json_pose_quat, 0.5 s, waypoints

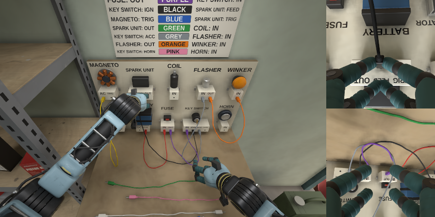R 449 -149 938, 74 27 -62, -34 94 0, 23, tips 19 -19 131, 19 20 132, -19 20 131, -19 -19 131. L 652 98 1103, 86 -3 -51, 4 100 1, 4, tips 19 9 129, 19 -12 130, -19 -5 131, -19 4 132. Base. Head 0 41. Camera 138 -1 1500, 75 0 -66, 0 -100 0
{"right": {"position": [0.449, -0.149, 0.938], "rotation": [0.430, -0.156, 0.886, 0.077], "gripper": 0.023, "thumb": [0.019, -0.019, 0.131], "index": [0.019, 0.020, 0.132], "middle": [-0.019, 0.020, 0.131], "ring": [-0.019, -0.019, 0.131]}, "left": {"position": [0.652, 0.098, 1.103], "rotation": [0.495, 0.021, 0.869, -0.005], "gripper": 0.004, "thumb": [0.019, 0.009, 0.129], "index": [0.019, -0.012, 0.130], "middle": [-0.019, -0.005, 0.131], "ring": [-0.019, 0.004, 0.132]}, "base": [0.000, 0.000, 0.000], "head": [0.001, 0.714]}

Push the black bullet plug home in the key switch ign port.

{"right": {"position": [0.448, -0.149, 0.938], "middle": [-0.019, 0.019, 0.132]}, "left": {"position": [0.661, 0.098, 1.108], "rotation": [0.525, 0.016, 0.851, -0.003], "gripper": 0.000, "thumb": [0.019, -0.020, 0.110], "index": [0.019, 0.034, 0.083], "middle": [-0.019, 0.041, 0.081], "ring": [-0.019, -0.043, 0.079]}, "head": [0.003, 0.713]}
